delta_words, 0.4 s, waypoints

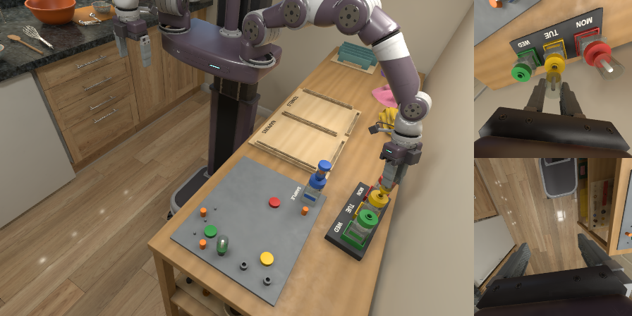R -292 444 898, 0 100 0, 85 0 -52, 94. L 508 567 539, 11 96 -25, 92 0 40, 31. Base. Camera 1641, 7 69 72, 99 -10 0

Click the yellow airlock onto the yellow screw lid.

R near 1 tipaway 0 L down 20 close 13 B500501500
